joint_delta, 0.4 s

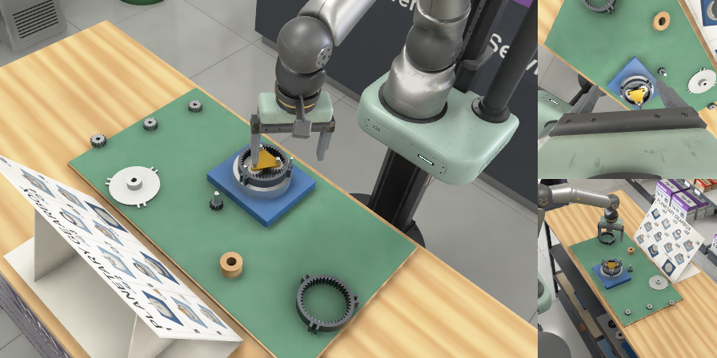R joints -3 16 -4 102 1 62 -51, 513 -2 200, -1 0 -100, 76 -65 0, 103. Torso joints 502. Camera 1027 360 866, -51 -40 -76, -68 73 8

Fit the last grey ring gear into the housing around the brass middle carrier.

R414568510407501526721507
